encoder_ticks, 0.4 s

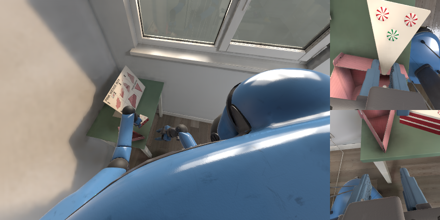R joints 5 -29 114 42 -65 -71, 337 -104 133, 41 57 -71, 81 -58 0, 50. L joints -27 18 75 3 -93 -26, 490 -2 116, -3 -4 -100, -80 -60 5, 21. Torso joints 830. Base. Camera 89 -32 939, 44 -24 -86, -48 -88 0
2109,1713,3342,2527,1308,1235,50,1745,2250,2904,2080,987,1750,21,830,0,0,2048

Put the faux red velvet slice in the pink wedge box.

2109,1713,3343,2527,1308,1236,50,1741,2222,2989,2120,917,2115,11,830,0,0,2048
